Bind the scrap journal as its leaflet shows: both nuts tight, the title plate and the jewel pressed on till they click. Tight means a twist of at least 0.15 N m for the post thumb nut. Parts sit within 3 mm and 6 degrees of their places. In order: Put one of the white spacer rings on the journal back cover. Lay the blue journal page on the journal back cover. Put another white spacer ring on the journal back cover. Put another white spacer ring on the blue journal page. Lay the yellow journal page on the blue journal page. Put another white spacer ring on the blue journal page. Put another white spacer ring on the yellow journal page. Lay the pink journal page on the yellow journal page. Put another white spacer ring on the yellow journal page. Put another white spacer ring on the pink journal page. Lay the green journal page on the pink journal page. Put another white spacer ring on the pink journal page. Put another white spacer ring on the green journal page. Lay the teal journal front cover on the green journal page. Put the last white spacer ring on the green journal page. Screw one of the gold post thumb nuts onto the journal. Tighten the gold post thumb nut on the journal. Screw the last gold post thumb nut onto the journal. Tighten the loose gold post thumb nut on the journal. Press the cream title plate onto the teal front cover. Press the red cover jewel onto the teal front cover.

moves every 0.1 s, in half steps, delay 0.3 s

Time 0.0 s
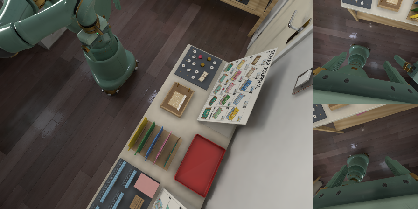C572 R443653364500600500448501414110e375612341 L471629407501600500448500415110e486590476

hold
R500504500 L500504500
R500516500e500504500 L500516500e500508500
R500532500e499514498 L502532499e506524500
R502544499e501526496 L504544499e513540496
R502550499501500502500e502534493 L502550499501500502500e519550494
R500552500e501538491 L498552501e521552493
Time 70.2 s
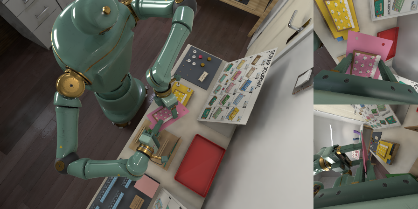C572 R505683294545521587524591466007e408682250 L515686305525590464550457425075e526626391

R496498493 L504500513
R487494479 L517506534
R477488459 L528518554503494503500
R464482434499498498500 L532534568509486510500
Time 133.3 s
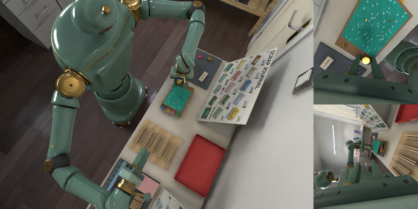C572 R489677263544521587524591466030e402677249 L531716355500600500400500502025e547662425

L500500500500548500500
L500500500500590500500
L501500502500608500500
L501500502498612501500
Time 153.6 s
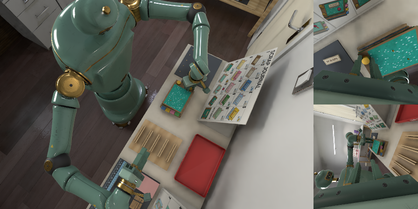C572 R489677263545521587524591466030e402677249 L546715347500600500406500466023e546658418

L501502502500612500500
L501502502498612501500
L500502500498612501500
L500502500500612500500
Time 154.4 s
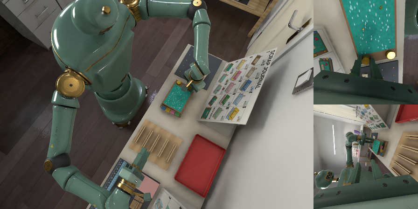C572 R489677263544521587524591466030e402677249 L546716347499600501453499588023e545652418

L500500500500612500500
L500500500500612500500
L500500500498612501500
L500500500498612501500
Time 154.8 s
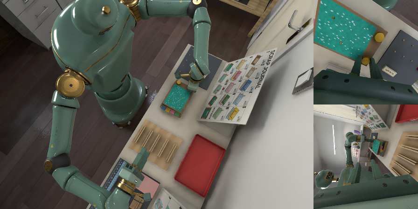C572 R489677263544521587524591466030e402677249 L546716347500600500537500593023e545649417

L500500500498612501500
L500500500498612501500
L500500500498610501500
L500500500500612500500
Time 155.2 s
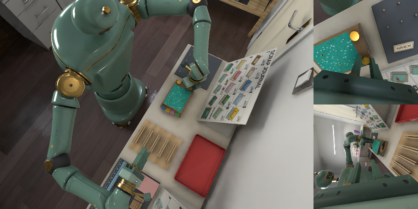C572 R489677263544521587524591466030e402677249 L546716347500600501595500532023e544646417

L500500500500612500500
L500500500501612502500
L500500500501612502500
L500500500498612501500
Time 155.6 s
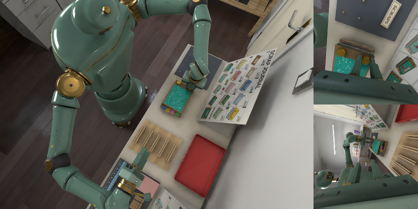C572 R489677263544521587524591466030e402677249 L546716347500600500586500449023e544644416

L500500500498612501500
L500500500500612500500
L500500500500612500500
L501500502500610500500
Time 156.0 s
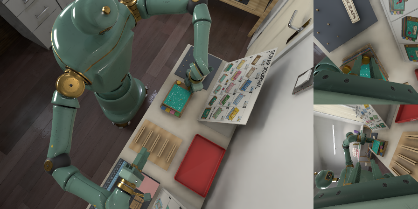C572 R489677263544521587524591466030e402677249 L546716347500600500517500401023e543642416

L501500502500604500500
L500500500500564500500
L500500500500520500500
hold
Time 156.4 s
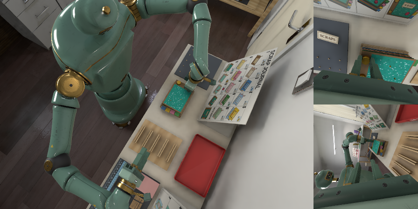C572 R489677263545521587524591466030e402677249 L546716347500600500436500423023e543641416

hold
L501500502500500500514
L501500502500500500509
hold
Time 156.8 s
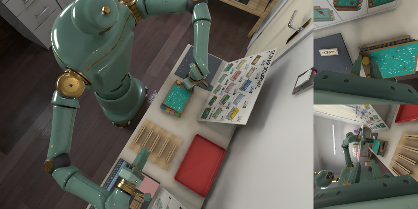C572 R489677263544521587524591466030e402677249 L546716347500600501417500444023e542641415

L498498501
L498498501500474500500e497492497
L498498501500428500500
L498498501500398500500
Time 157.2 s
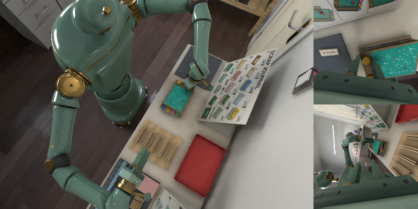C572 R489677263544521587524591466030e402677249 L546716347500600501417500444032e543641415

L500498500500390500500
L500500500500388500500
L498500501500388500500
L498498501501388497500
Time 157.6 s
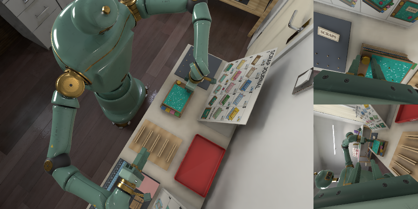C572 R489677263544521587524591466030e402677249 L546716347500600501461500408032e542640415

L499498503501390497500
L498498501500390500500
L500498500500388500500
L501500502499388498500
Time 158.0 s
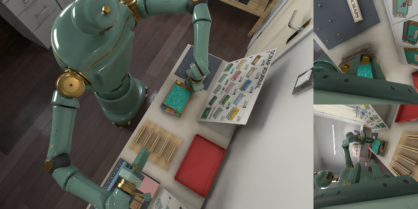C572 R489677263544521587524591466030e402677249 L546716347500600501545501410032e543642415

L499500503499388498500
L498498501500390500500
L500498500502388499500
L500500500502390499500
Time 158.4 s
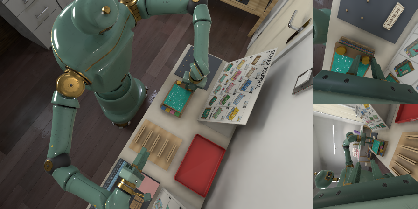C572 R489677263544521587524591466030e402677249 L546716347500600500597500476032e543643416

L498500501499390498500
L498498501499390498500
L498498501502390499500
L498498501502388499500
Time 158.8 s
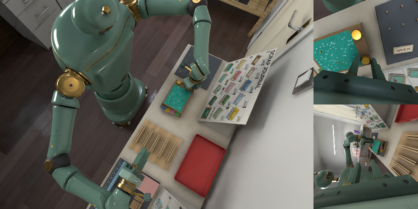C572 R489677263544521587524591466030e402677249 L546716347500600501582500558032e544646417

L500500500499388498500
L501500502500388500500
L499500503500390500500
L498498501502388499500
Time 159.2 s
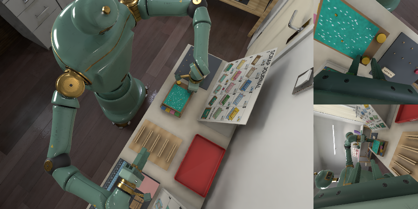C572 R489677262544521587524591466030e402677249 L546716346500600501509499600032e545648417

L498498501502388499500
L498498501500390500500
L498500501500390500500
L500500500502390499500
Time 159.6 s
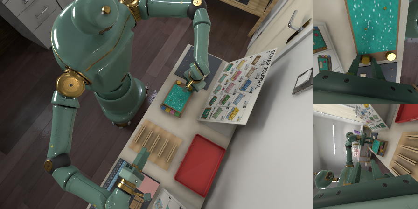C572 R489677263544521587524591466030e402677249 L546716347500600501430499572032e545651418

L500498500502388499500
L498498501500414500468
L499500503500460500500
hold
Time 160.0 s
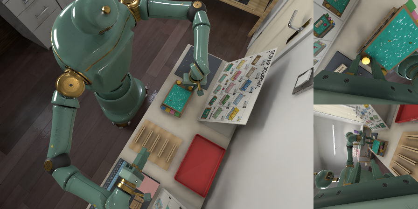C572 R489677263544521587524591466030e402677249 L546716347500600501400500494032e546655418

hold
L498500501500526500500
L500500500500572500500
L500500500500602500500
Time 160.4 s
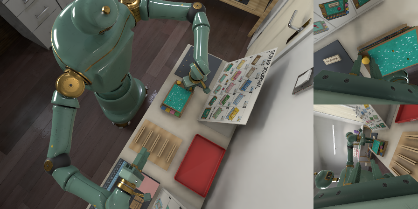C572 R489677263544521587524591466030e402677249 L546716347500600500406500466024e546657418

L500500500498610501500
L500500500498610501500
L501500502500612500500
L501500502500612500500
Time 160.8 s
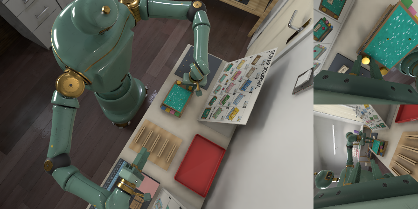C572 R489677263544521587524591466030e402677249 L546716347500600501403500523024e546655418

L501500502498612501500
L500498500498612501500
L500498500500612500500
L500498500497610499500
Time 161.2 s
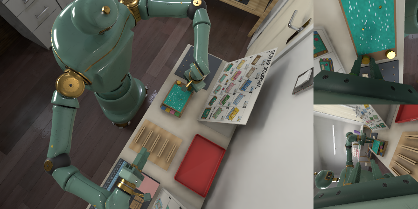C572 R489677263544521587524591466030e402677249 L546716347499600501454499589024e545652418

L500498500498610501500
L500498500498610501500
L500498500498610501500
L500498500498612501500
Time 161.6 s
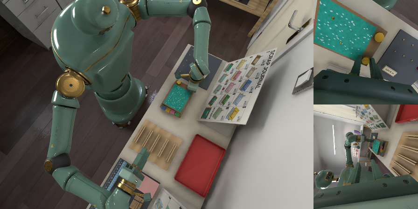C572 R489677263544521587524591466030e402677249 L546716347500600501538500593024e545648417

L500498500498612501500
L500498500498612501500
L500498500498612501500
L500498500500612500500
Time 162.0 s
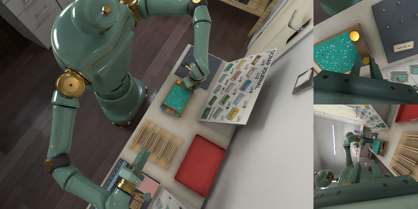C572 R489677263544521587524591466030e402677249 L546716347500600501595500532024e544646417

L500498500500610500500
L500498500498610501500
L500498500499612503500
L500498500500612500500
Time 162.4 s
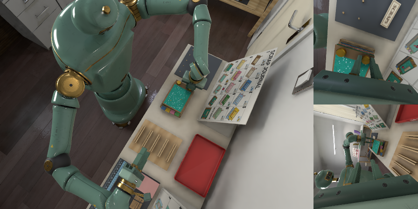C572 R489677263544521587524591466030e402677249 L546716347500600501586500448024e543644416

L500498500500612500500
L500498500500612500500
L500498500500612500500
L500498500498610501500
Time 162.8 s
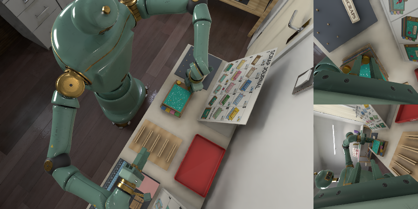C572 R489677263544521587524591466030e402677249 L546716347500600500517500401024e543642416

L500498500498610501500
L500498500500588500500
L501498502500542500500
hold
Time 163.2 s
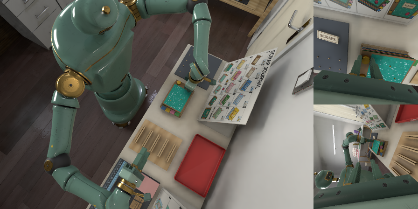C572 R489677263544521587524591466030e402677249 L546716347500600500436500423024e543641416

hold
L500498500500498500515
L500498500500498500508
hold
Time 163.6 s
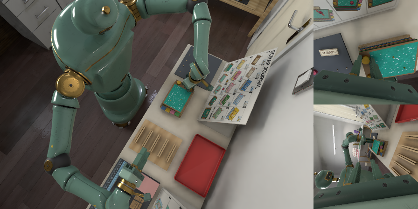C572 R489677263544521587524591466030e402677249 L546716347500600500417500445024e542640415

hold
L499500503500492500500
L499500503500452500500
L498498501500410500500e499498498
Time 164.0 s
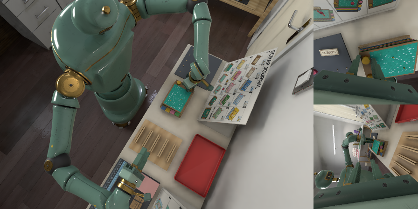C572 R489677263544521587524591466030e402677249 L546716346500600500417500444032e542640415

L498498501502392499500
L498498501502388499500
L498500501499388498500
L501500502499390498500
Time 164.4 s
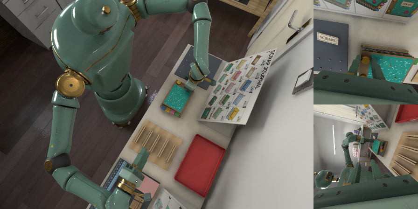C572 R489677263544521587524591466030e402677249 L546716347500600500451500413032e542640415

L500498500500390500500
L500498500500388500500
L499500503501388497500
L499500503501388497500
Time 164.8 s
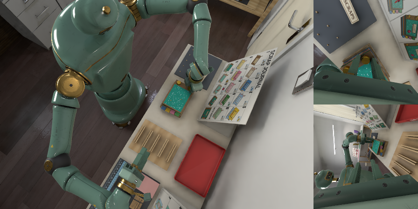C572 R489677263544521587524591466030e402677249 L546716347500600501534501406032e543641416

L498498501500388500500
L500498500500390500500
L500498500499390498500
L498500501499388498500
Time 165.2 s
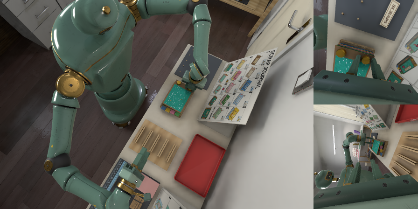C572 R489677263544521587524591466030e402677249 L546716347500600501594500466032e543643416

L498500501502388499500
L500498500502388499500
L498498501499390498500
L499500503499388498500
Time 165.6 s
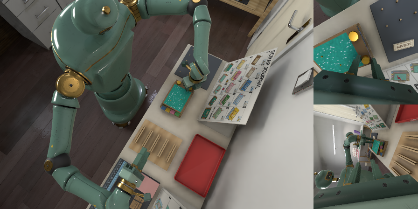C572 R489677263544521587524591466030e402677249 L546716347500600500587500548032e544645417

L498500501500388500500
L500500500502388499500
L500500500502388499500
L498498501500390500500
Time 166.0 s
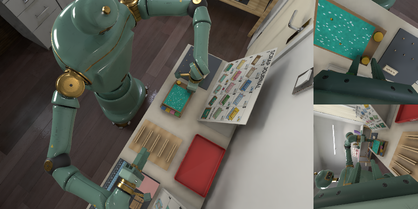C572 R489677263544521587524591466030e402677249 L546716347500600500520500598032e545648417

L499498503500390500500
L499500503502388499500
L500500500502388499500
L497500499502390499500
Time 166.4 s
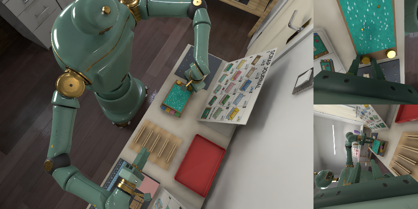C572 R489677263544521587524591466030e402677249 L546716347500600500439500579032e545651418

L498498501499388498500
L498498501499396498468
L501498502500438500500
L500500500500480500500
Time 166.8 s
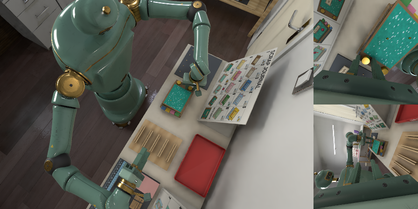C572 R489677263544521587524591466030e402677249 L546716347500600501400500505032e546655418

hold
L498500501500508500500
L498500501500548500500
L498500501501590502500
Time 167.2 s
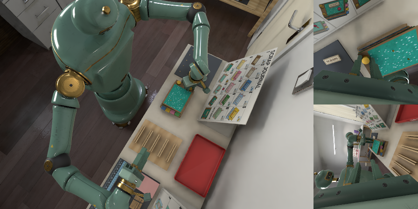C572 R489677263544521587524591466030e402677249 L546716347500600500406500466024e546657418

L500500500501608502500
L500500500498612501500
L500500500498614501500
L501500502500612500500
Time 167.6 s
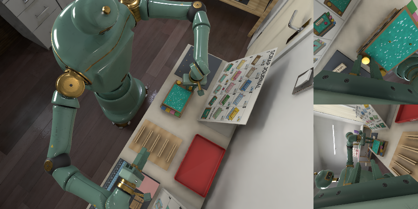C572 R489677263544521587524591466030e402677249 L546716347500600501401500512024e546656418

L501500502500612500500
L501500502498610501500
L500500500498610501500
L500500500497612499500
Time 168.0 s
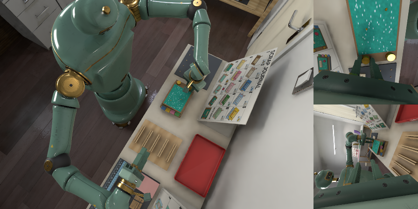C572 R489677263545521587524591466030e402677249 L546716347500600501445499584024e545652418

L500500500497612499500
L500500500500612500500
L500498500500610500500
L500498500498612501500
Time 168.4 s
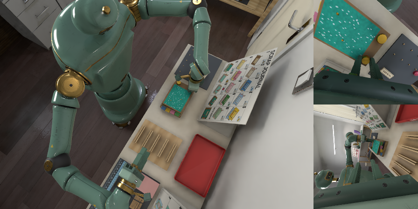C572 R489677263544521587524591466030e402677249 L546716347500600500528500596024e545649417

L500498500498612501500
L500498500498612501500
L500498500498612501500
L500498500500612500500
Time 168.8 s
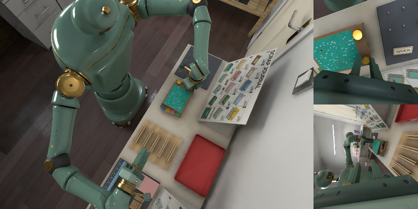C572 R489677263544521587524591466030e402677249 L546716347500600501591500542024e544646417

L500498500500610500500
L500498500498612501500
L500498500499612503500
L500498500500612500500
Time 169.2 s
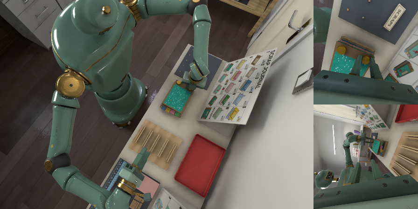C572 R489677263544521587524591466030e402677249 L546716347500600501591500458024e544644416

L500498500500612500500
L500498500500612500500
L501498502500612500500
L501498502500610500500
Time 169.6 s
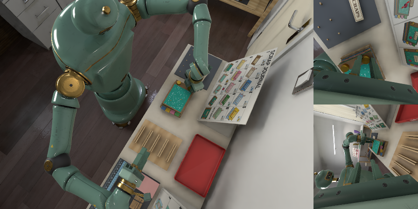C572 R489677263544521587524591466030e402677249 L546716347500600501527500404024e543643416

L500498500498610501500
L500498500498604501500
L500498500500564500500
L500498500500522500500
